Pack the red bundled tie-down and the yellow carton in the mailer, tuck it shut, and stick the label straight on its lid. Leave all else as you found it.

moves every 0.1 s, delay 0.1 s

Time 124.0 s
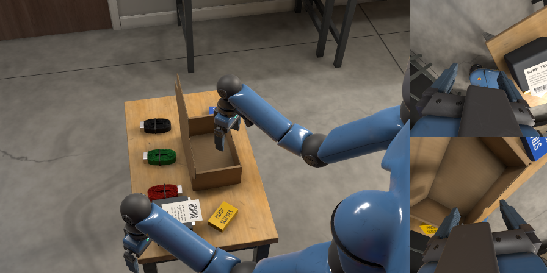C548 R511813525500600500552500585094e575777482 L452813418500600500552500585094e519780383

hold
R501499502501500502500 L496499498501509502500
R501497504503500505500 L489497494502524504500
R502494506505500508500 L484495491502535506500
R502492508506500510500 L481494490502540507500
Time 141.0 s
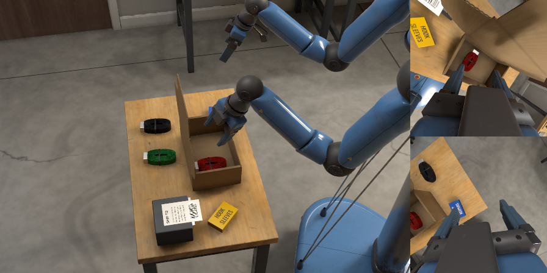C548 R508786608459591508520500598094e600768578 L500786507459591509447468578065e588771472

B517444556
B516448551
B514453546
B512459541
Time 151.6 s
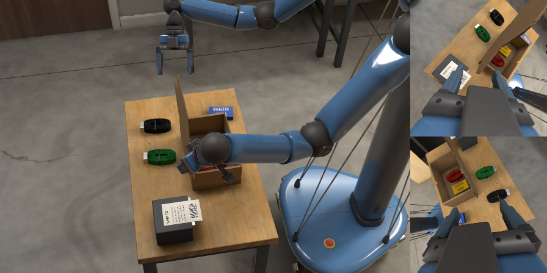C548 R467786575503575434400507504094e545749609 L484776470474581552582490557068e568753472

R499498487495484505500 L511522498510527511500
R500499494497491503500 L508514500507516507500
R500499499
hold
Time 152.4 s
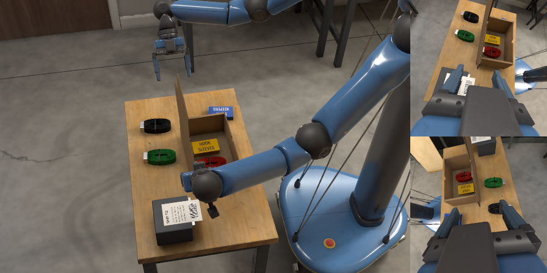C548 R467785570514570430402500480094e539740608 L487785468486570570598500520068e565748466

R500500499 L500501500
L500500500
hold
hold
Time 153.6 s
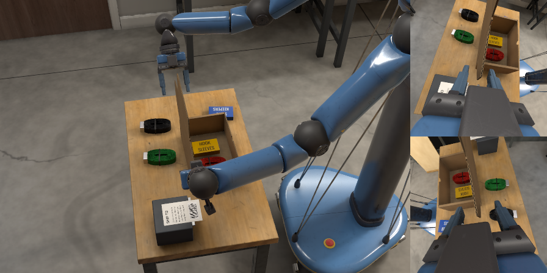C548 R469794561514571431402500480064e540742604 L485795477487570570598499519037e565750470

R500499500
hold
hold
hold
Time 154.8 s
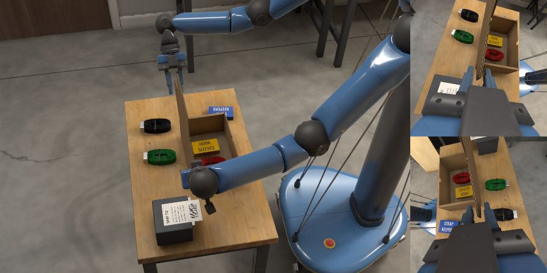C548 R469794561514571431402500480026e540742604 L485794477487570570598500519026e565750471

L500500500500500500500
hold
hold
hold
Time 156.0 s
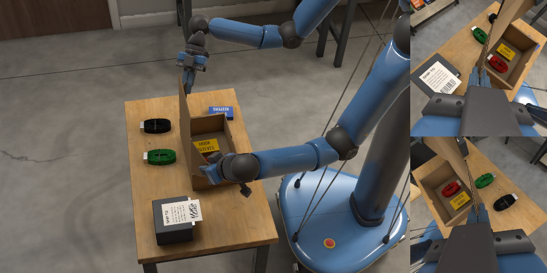C548 R477794560474571435407500537006e568766604 L493794480451571551572500570006e590769482

R514500489499531500500 L509500516500468500500
R513501488499531500500 L507500516500469500500
R512501486500531500500 L506500516500469500500
R510501485500531501500 L504500517500468501500
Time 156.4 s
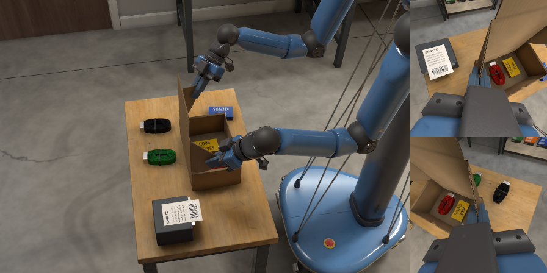C548 R483794556446571455435500576006e587774601 L497794487433571521530500595006e608775494

R509502485499531502500 L502501517500469502500
R510505486497528507500 L504504516500473507500
R512508489495522513500 L507507513500477514500
R513513495494513519500 L511512509498486520500
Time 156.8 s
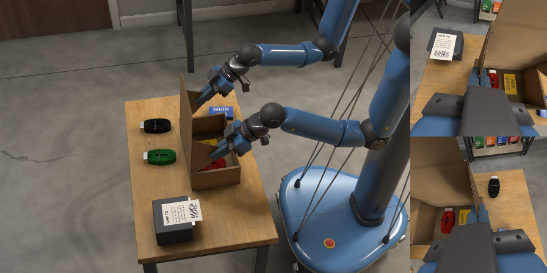C548 R487795551426565481475499597006e597775598 L499796494425565489486500599006e618777498

R513516499495505523500 L513515505496495523500
R512516501496500522500 L512515502496499522500
R509515501497499518500 L508513501497500518500
R506514501498500514500 L505512501497500515500
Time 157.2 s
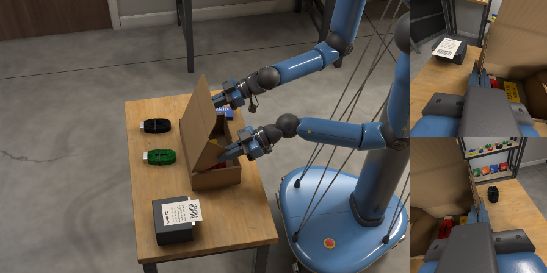C548 R493801551408537483482501598006e611777605 L504801496409537480478499598006e635776497

R505512500498500512500 L504511501498500512500
R504511500498500510500 L503510501498500510500
R503510500498500509500 L503509500498500509500
R502509500499500508500 L502508501499500508500
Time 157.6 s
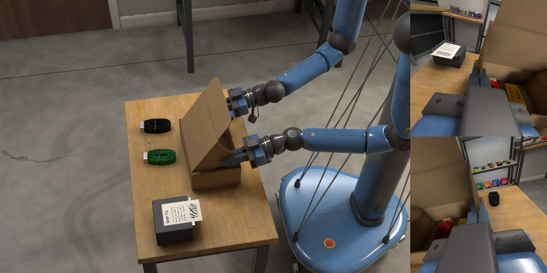C548 R495805551403518482482501598006e614777608 L505806496404518479479499598006e638776496

R501506499 L501504501500500505500
R500503499500500501500
hold
hold
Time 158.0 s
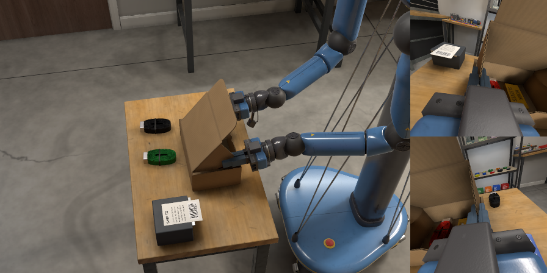C548 R495807551402512482482501598006e614777607 L506808497403512479479498598006e638776496

hold
hold
L499499500
hold
hold
L499499500
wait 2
R500501500500500500540
R500501500500500500540
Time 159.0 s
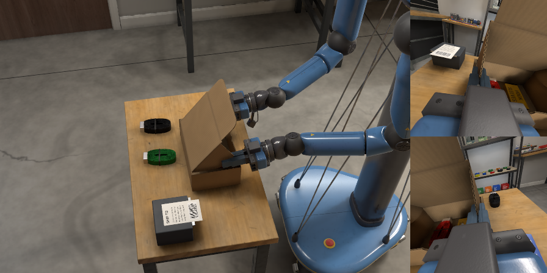C548 R495807551402512482482501598006e614777607 L506807497403512479479498598006e638776496

R500501500500500500540
R499501500500500500540
R499500500500500500540
hold
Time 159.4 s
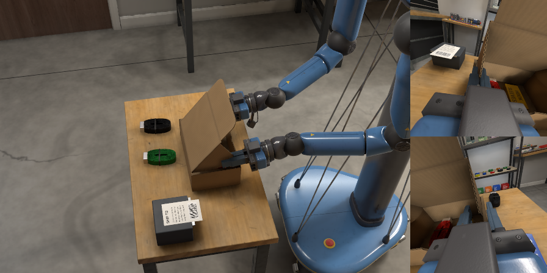C548 R495807550402512482482501598043e613777607 L506807496403513479479498598006e638776496

hold
hold
R509498502
R525496504 L500500500
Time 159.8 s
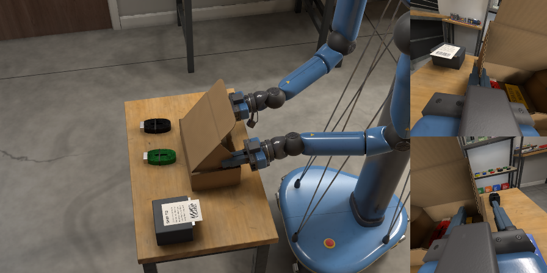C548 R495807551402512482482501598061e613777607 L506807496403513479479498598006e638776496

R532491504
R526484502500500501500
R519471497499501503500
R515455493498502504500 L500500499
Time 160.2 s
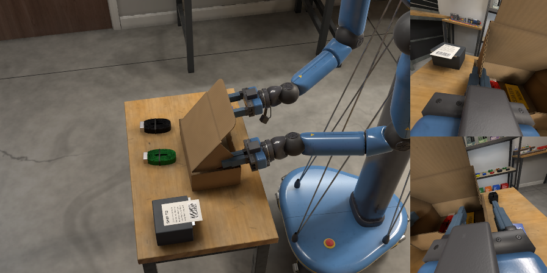C548 R507802552402511482482501598061e621776614 L506807496403513479479498598006e638776496

R513444491499503502500
R513440490499503500500
R514442489501502496500 L500500499
R513444488504500492500
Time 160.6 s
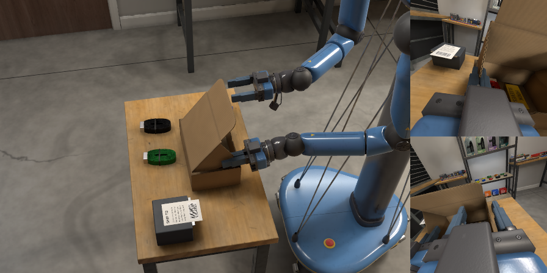C548 R514777548401510486486503599061e622775618 L506807496403512480479498598006e638776496

R509453486509496487500 L500500499
R503467482514493483500
R495480479519489482500
R488488478523484484500
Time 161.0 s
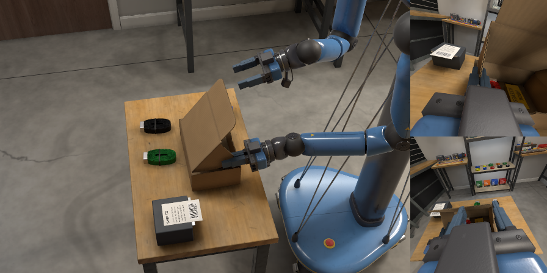C548 R517759541407533482478490597061e615777611 L506807496403513480479498598006e638776496

R482493479525481486500
R477495481527479488500
R474497483529477491500
R474499485530476493500
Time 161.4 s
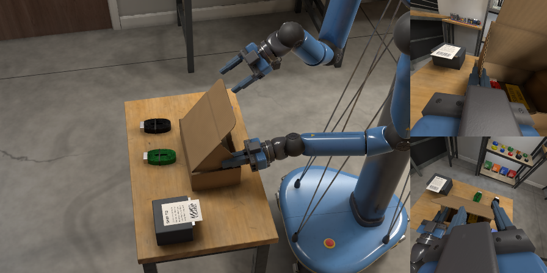C548 R508756532423559476447462576061e598775592 L506807496403512480479498598006e638776496

R476502486530475494500
R479504487530475495500
R483507488529475495500
R488510488529474495500
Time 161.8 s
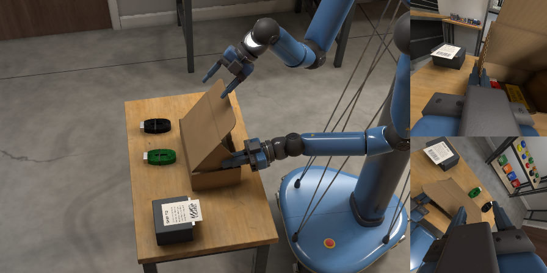C548 R498757526437575480423443528061e581767579 L506807496403512480479498598006e638776496

R497513492525477496500
R508514496518484497500
R517517500510491498500
R522523503504497497500
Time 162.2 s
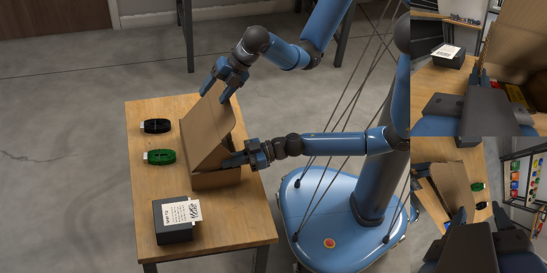C548 R499763523447584489417445485061e576763572 L506807496403512480479498598006e638776496

R520529504502499494500
R514535503501500492500
R505538501501501490500
R496539500502501489500
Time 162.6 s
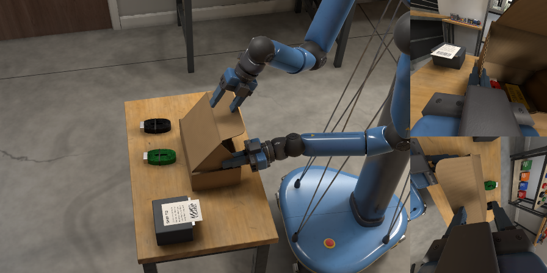C548 R506776524455589491413454482061e581766576 L506808496403512480479498598006e638776496

R489536498502500489500
R483531497502500488500
R484521498502500491500 L500500500
hold
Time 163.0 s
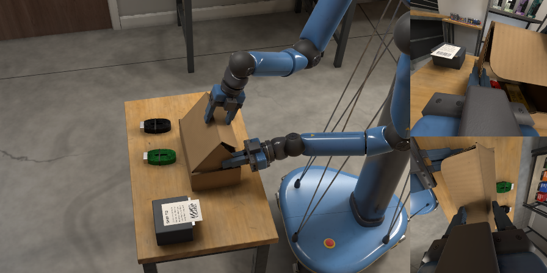C548 R501790523472596494406471481062e576764575 L506807496403513480479498598006e638776496

R498502500
hold
hold
hold
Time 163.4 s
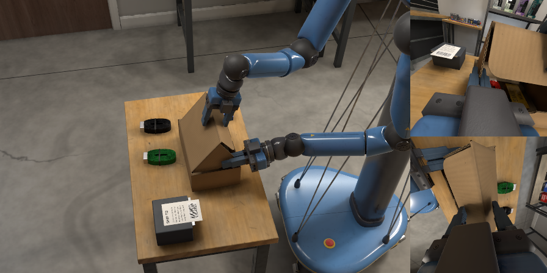C548 R500791523473596495406473481062e573762574 L506807496403512480479498598006e638776496

hold
R498502499499501503485
R496503499498500506500
R496504499498500508500
R496504499499500508500
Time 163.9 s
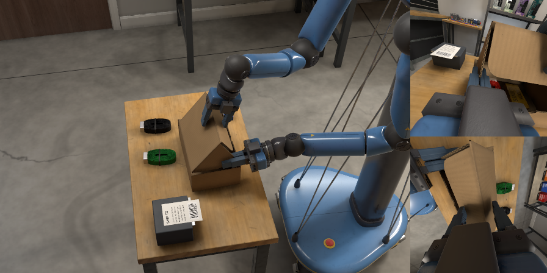C548 R500792523470595494407469481062e575763575 L506807496403512480479498598006e638776496

R497502499
hold
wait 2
R500501500500501500497
R500501500500501500496
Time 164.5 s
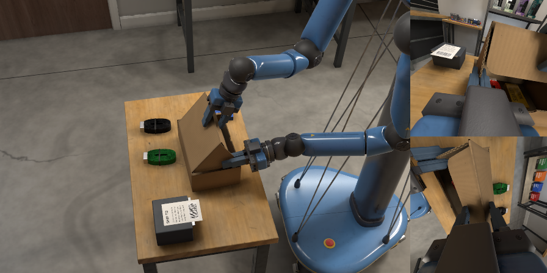C548 R499793523463593493409463481047e577765576 L506808496403512479479498598006e638776496

R500501500499500501509
hold
R500501500500500500500
hold
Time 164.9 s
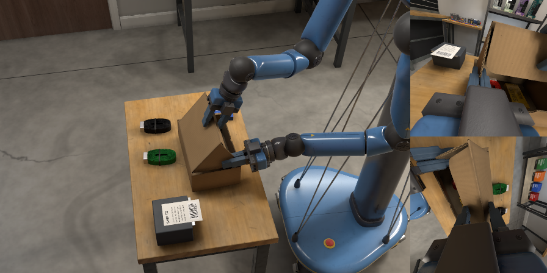C548 R498793523463592492410462481044e577765576 L506808496403512480479498598006e638776496

L500499500500500500514
hold
hold
hold
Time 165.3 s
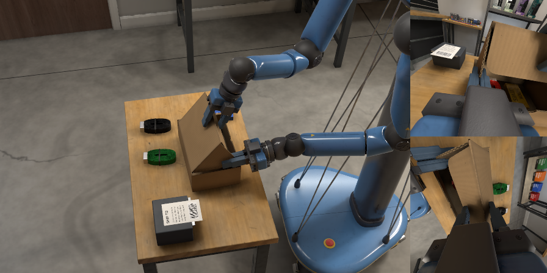C548 R498793523463593493409462481047e577765576 L506807496403513480479498598010e638776496

hold
hold
L509500501
L527497505
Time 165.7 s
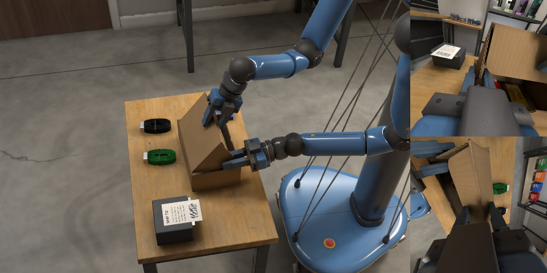C548 R499793523463593493409462481047e577765576 L506807496403512480479498598020e638776496

R502505501499500505500 L536495505497500500500
R507513502497499513500 L532493500492500500500
R511519503496499519500 L521493491482500498500
R511521503496499521500 L509493481470499496500
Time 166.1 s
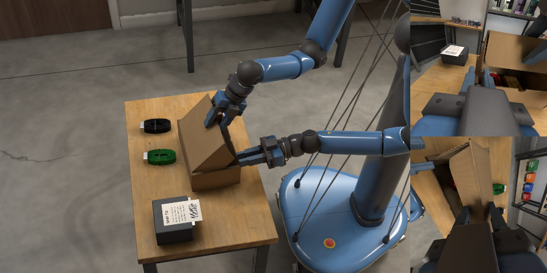C548 R500796523452587490415451481047e582768579 L520805497403511479479507598020e649773492

R511520503497499513500 L497495473462499494500
R511517503500500499500 L489500469460498491500
R509514502503500487500 L481507466460497489500
R507511502505500478500 L474513465461496486500
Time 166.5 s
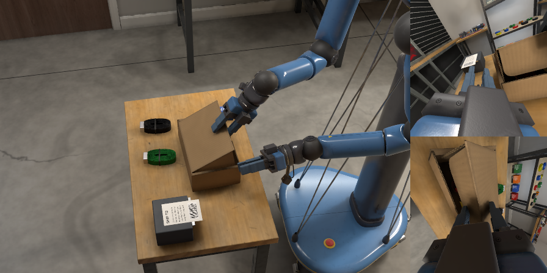C548 R505804524444582488420442482048e594773588 L518804485405508471482561577020e651773496

R506509502506500473500 L468517466462496484500
R505507501506500472500 L462520466463496482500
R504506501505500473500 L463520468465496482500
R503506501505500475500 L469516472468497483500
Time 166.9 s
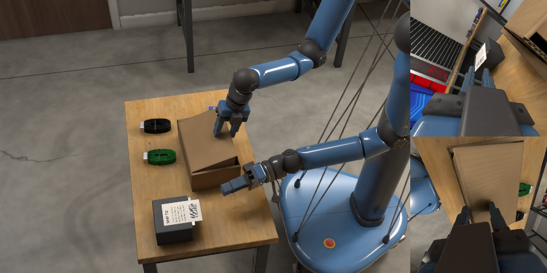C548 R508807525479598495405478478046e582768580 L503811469409512460499595530020e634776499

R503510501505500480500 L480510480477498487500
R503516500503500487500 L492504491489499494500
R502516500501500494500 L500501499
hold
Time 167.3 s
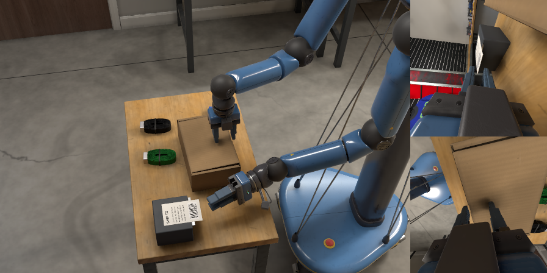C548 R509813525505600501403505478047e570760573 L496815462412513454514599502020e621777498

R500494501
R498479500
R484471499499500504500
R462475498498500511500
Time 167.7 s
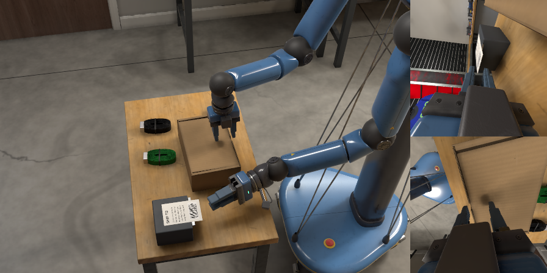C548 R508808525504600501403504478046e569760573 L496815462412513454514599503020e621777498

R449481497498501514500
R448484497497500513500
R460488498497500510500
R481494499
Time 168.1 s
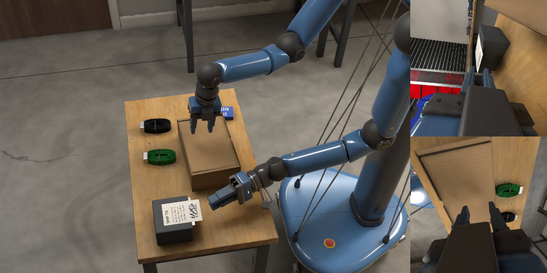C548 R487800524486599497403486478046e562754571 L496815462412514454514599503020e621777498

R496498500500500502500
R501499500
hold
hold
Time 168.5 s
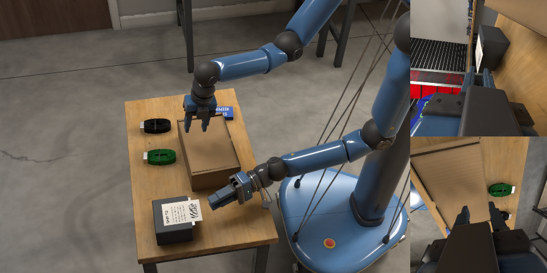C548 R485799524483598496404483478046e560752571 L497815462412513454514599503020e621777498

hold
R499501500 L500501500
hold
hold
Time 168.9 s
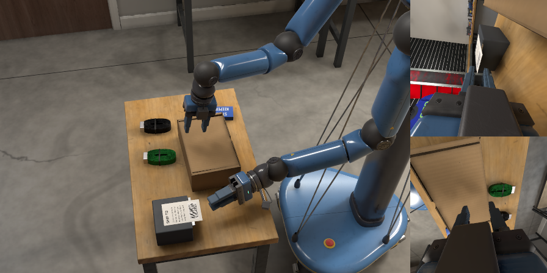C548 R485799524483598496404483478046e560752570 L496816462412514454514599503020e621777498

hold
R501499500500500500460 L488501494
R500500500500500500460 L476501488
R500501499500500500460 L476501487
L483502490
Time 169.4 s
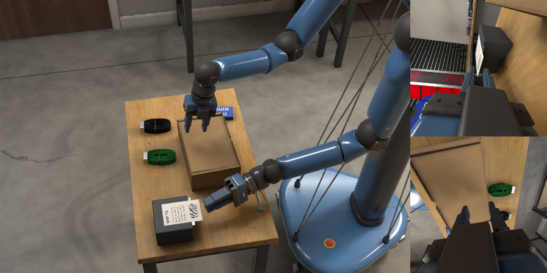C548 R485799524483598496404483478046e560752570 L491816460412513454513599503020e616776497

R500499500500500500462 L491501495
L498499499499500500500
hold
hold
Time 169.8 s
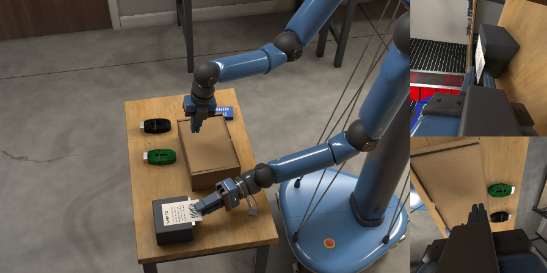C548 R485799523483598496404483478000e560752570 L486816457412513454514599502020e610776496

hold
hold
L500500500500500500480
hold
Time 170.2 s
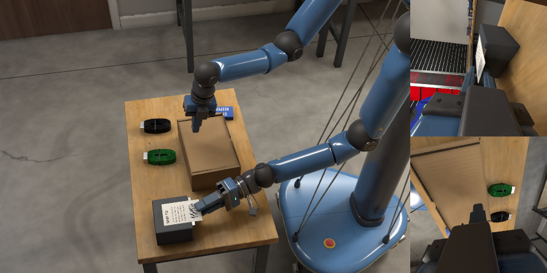C548 R485799523483598496404483478000e560752570 L487816457412513454514599502020e610776496

L501500500
hold
hold
hold
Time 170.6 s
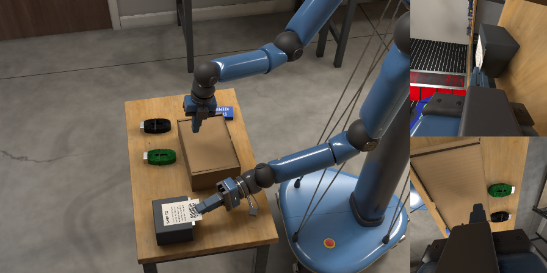C548 R485799523483598496404483478000e560752570 L487816457412513454513599502000e610776496

L504493502
L511479505501500500500
L517467517502500502500
L517461534504501504500
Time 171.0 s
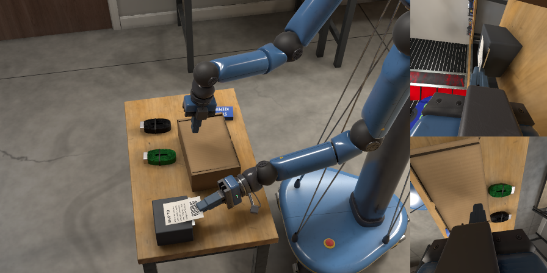C548 R484799523483599496404483478000e560752570 L489812458412513454514599503000e614776497

L516465549505501503500
L515475559505501501500
L514487563503500499500
L514497564500499497500
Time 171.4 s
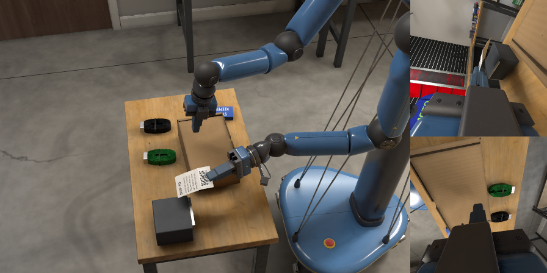C548 R485799524483598496404483478000e560752570 L496798478411513456510599510000e627777498

L513503565498498497500
L512505566496497498500
L512507562495497499500
L511510555495497500500
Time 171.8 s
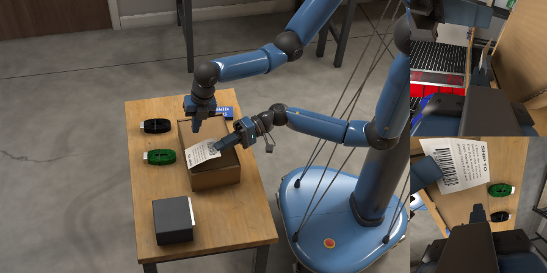C548 R485799523483598496404483478000e560752570 L502798506413516453514599508000e623777498

L508515540497497501500
L504521520
L501518506499500501500
L500509500
